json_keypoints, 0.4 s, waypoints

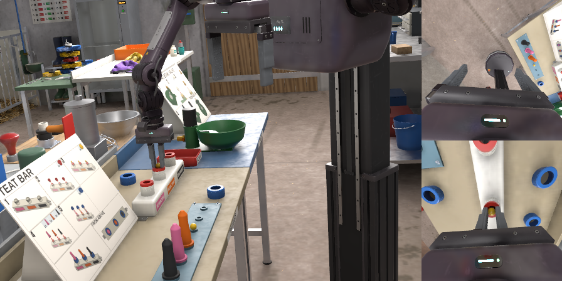R 199 -542 101, 0 0 -100, 64 -77 0, 16. L 467 181 482, 0 0 -100, 0 -100 0, 110. Base. Camera 1075 862 639, -59 -76 -28, -77 63 -9
{"right": {"points": [198.8, -542.1, 221.5, 187.3, -527.9, 101.5, 210.7, -555.8, 101.5]}, "left": {"points": [467.2, 181.0, 602.0, 467.0, 116.2, 481.9, 466.9, 246.2, 482.1]}, "base": [0.0, 0.0, 0.000]}

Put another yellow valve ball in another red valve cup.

{"right": {"points": [198.8, -541.6, 221.5, 180.0, -518.7, 101.5, 218.2, -564.0, 101.5]}, "left": {"points": [467.4, 181.1, 601.9, 467.0, 116.2, 481.8, 467.0, 246.2, 481.9]}}
